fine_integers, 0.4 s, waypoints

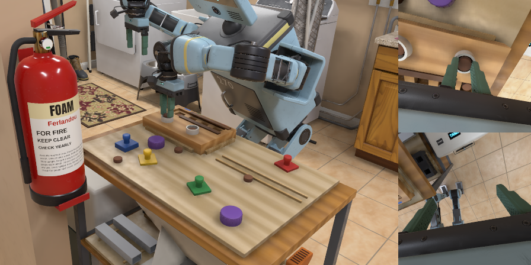R 394 -271 1016, 0 0 -100, 0 -100 0, 110. L 457 60 882, 0 0 -100, 18 -98 0, 23. Base. Camera 1115 1125 1415, -54 -72 -44, -81 58 5
39446,-27109,101626,-31414,-4,4,11000,45743,6039,88194,-31248,-2886,-37,2315,0,0,0

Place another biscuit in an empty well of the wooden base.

39445,-27126,101624,-31414,-4,3,11000,45743,6039,87994,-31254,-2677,39,3815,9,-22,-1
